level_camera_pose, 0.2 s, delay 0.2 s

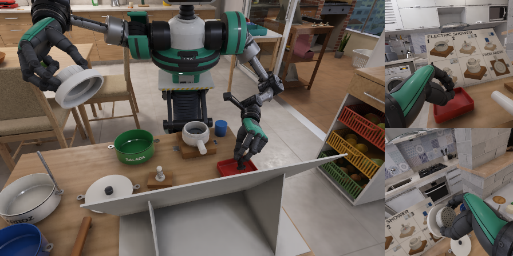R -232 164 388, 67 64 -39, -51 1 -86, 50, tips 14 14 124, 24 79 126, 6 80 126, -10 43 56, -22 42 51. L 147 445 470, -43 68 -60, -28 53 80, 8, tips 15 -35 124, 24 -56 125, 6 -60 125, -10 -42 56, -22 -42 51. Base. Camera 508, 1 59 81, 100 -2 0
R442541347567564461449501414050t500500500i500500500m500500500r500500500l500500500 L537611367457568440472553580008t500500500i500500500m500500500r500500500l500500500 B500500500

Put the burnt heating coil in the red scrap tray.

R442541347567563461449501414036t502525495i499489499m500487497l501499501 L537612367457568440472553580000t500491498i499505498m501505498r500499499
